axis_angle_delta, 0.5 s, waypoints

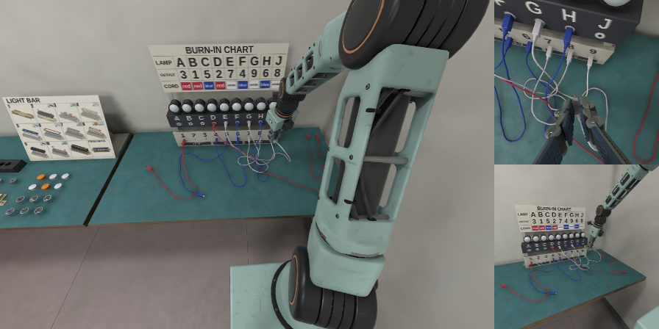R 592 -23 171, 33 4 -94, 44 -89 11, 11. Camera -3 130 708, 64 -4 -77, -6 -100 0

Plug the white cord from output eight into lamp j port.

position: 5.4 -1.4 1.0; rotation: 0.29 -0.34 -0.90 26.6; gripper: 0.5
